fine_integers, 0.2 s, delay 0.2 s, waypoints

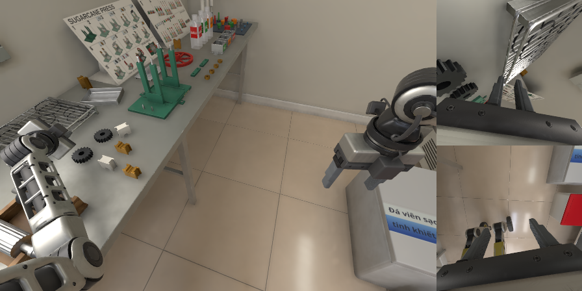R 360 -259 135, 0 0 -100, 0 -100 0, 79. L 555 525 64, 82 36 -46, 16 62 77, 22. Base. Head 3 47. Camera 120 4 491, 68 4 -73, 5 -100 0
35978,-25892,13529,31388,-42,-70,7888,55478,52464,6380,6661,20627,8791,2193,0,0,0,539,8197

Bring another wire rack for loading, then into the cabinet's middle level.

36006,-25887,13525,31393,-26,-92,7888,55393,52377,6446,6677,20566,8814,2193,-15,-60,10,407,8197
